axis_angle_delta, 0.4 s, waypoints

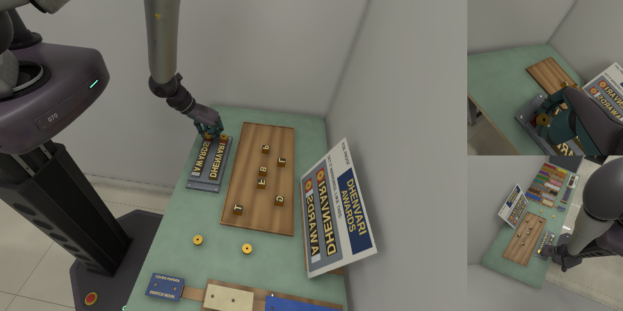R 332 295 51, 0 0 -100, 95 31 0, 17, tips 15 28 124, 24 59 125, 7 62 125, -10 41 58, -21 39 52. Base. Camera 546 -294 610, -14 67 -73, 98 22 1

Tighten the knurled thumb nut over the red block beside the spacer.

position: 0.1 0.0 0.0; rotation: 0.00 0.00 -1.00 56.0; gripper: 0.2; thumb: 0.3 2.4 -0.8; index: -0.2 -0.9 -0.3; middle: -0.1 -1.0 -0.5; ring: 0.0 0.1 -0.1; little: 0.0 0.2 -0.2
base: -0.1 -0.1 0.0
